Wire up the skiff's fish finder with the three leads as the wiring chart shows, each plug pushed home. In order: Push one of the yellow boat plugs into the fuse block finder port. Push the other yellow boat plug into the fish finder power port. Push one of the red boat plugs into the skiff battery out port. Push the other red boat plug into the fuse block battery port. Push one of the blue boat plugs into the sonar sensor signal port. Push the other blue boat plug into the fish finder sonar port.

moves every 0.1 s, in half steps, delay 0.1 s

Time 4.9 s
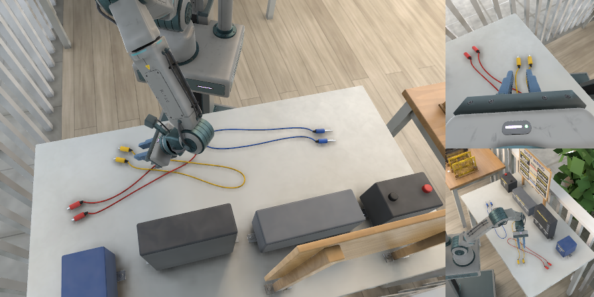C561 R442700358426565516521500598028e449596396

R499530496501498497500
hold
R497504499
hold
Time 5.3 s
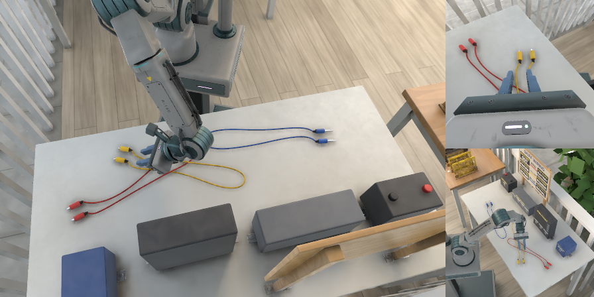C561 R442706357426566515520500598028e449601392

hold
hold
R476510507
R450522512500498500500
R429532516
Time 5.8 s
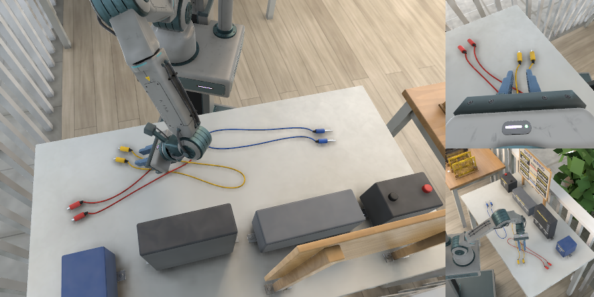C561 R439707357426566515520500598028e448601392

R429534516e462510501
R440534514e464514497
R456532510
R473524506
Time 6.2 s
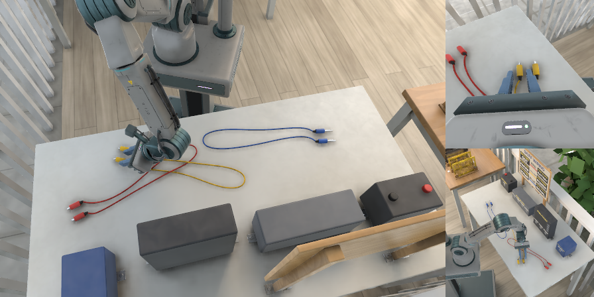C561 R426714360426566514519500598028e441603393

R483516504
R491508501
R496502501
hold
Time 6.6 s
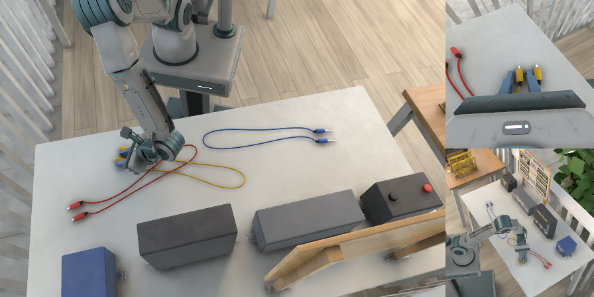C561 R422717361426566514519500598028e439605392

hold
hold
R502500499500500500472
hold
R500500500
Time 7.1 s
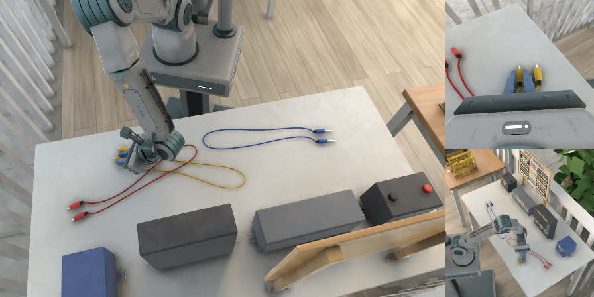C561 R422717361426566514519500598014e439604392

hold
R500486500500496500500
R501464497500488500500
R507442496500478500500
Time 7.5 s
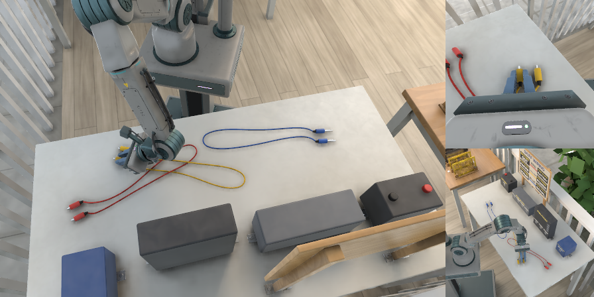C561 R422715361426566513517500599013e440604392

R516430492500470500500
R535434488500466500500
R557450484500462500500
R579470481500460500500e531476520
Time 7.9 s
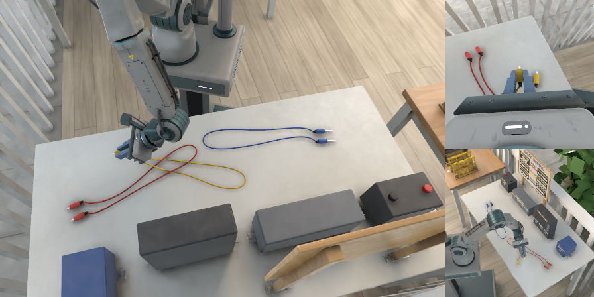C561 R427702359425566497496500600013e443593401

R594488478500460500500
R603498477500460500500
R607502476500460500500
R608502478500460500500
